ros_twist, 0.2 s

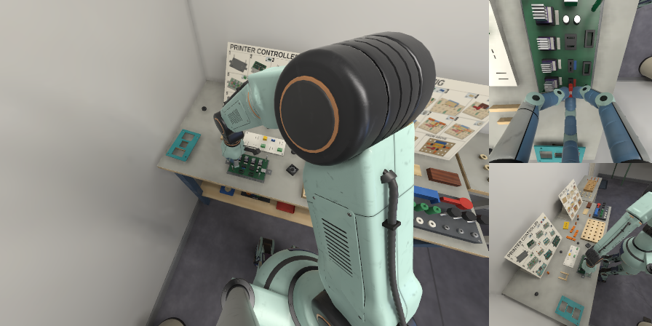R 333 358 52, 0 0 -100, -87 49 0, 2, tips 0 -10 146, 9 5 147, -7 4 146. Base. Camera 32 227 669, 44 13 -89, 28 -96 0

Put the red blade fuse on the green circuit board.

twist: {linear: {x: 0.000, y: 0.006, z: -0.020}, angular: {x: 0.02, y: 0.09, z: 0.00}}
gripper: {position: 0.000}
thumb: {thumb_x: 0.005, thumb_y: 0.011, thumb_z: -0.005}
index: {index_x: -0.018, index_y: -0.013, index_z: -0.015}
middle: {middle_x: 0.015, middle_y: -0.010, middle_z: -0.014}
cmd_vel: {linear: {x: 0.000, y: 0.000}, angular: {z: 0.00}}
